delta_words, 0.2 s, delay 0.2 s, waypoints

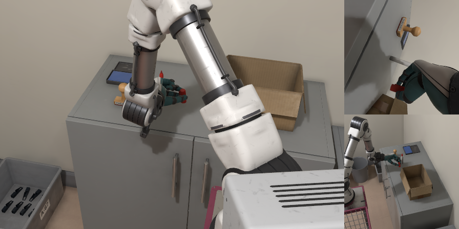R 44 709 1027, 82 33 46, -49 0 87, 11, tips 15 31 124, 24 57 126, 6 58 125, -10 41 60. Camera 1585, 2 61 79, 100 -3 0

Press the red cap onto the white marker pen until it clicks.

R left 40 up 80 away 40 ccw 13 close 11t501515496i499492497m500494497r500501497
